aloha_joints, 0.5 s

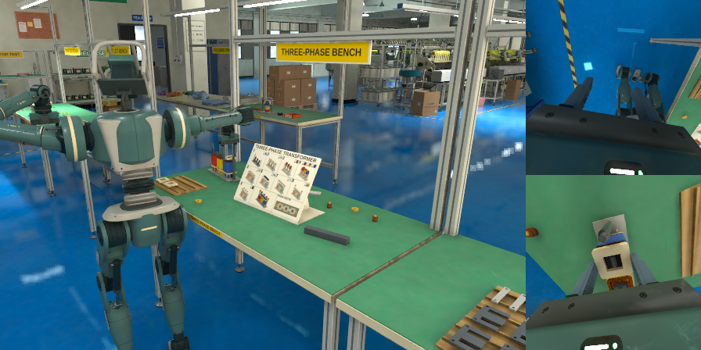R joints 58 103 -70 96 -84 78 -8, 300 -587 934, -1 0 -100, -3 100 0, 58. L joints 125 71 -95 125 -64 107 -124, 318 289 1124, 0 0 -100, 0 -100 0, 71. Torso joints 395. Base. Camera -1655 348 1506, 82 -48 -30, -51 -86 0
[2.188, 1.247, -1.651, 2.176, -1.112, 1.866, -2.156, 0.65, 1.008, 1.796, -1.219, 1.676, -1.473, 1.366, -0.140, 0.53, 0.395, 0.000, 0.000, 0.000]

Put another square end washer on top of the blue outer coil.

[2.187, 1.246, -1.651, 2.175, -1.112, 1.866, -2.155, 0.65, 0.992, 1.787, -1.242, 1.673, -1.477, 1.326, -0.138, 0.48, 0.395, 0.000, 0.000, 0.000]
